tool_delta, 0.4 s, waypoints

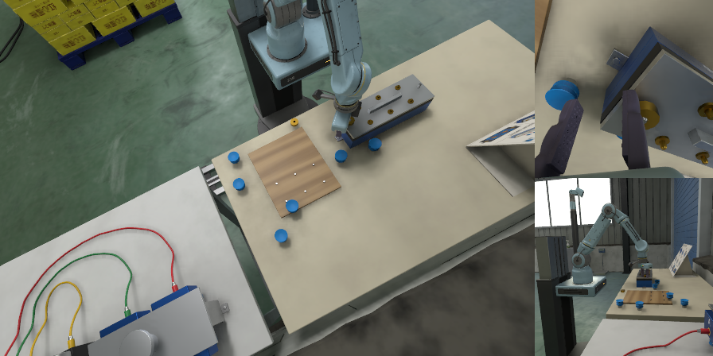R 132 748 485, 1 100 -1, 34 1 94, 40. Base. Camera 837, -14 92 37, 99 15 0

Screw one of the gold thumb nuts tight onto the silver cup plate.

R486527500500500500500 B500500500
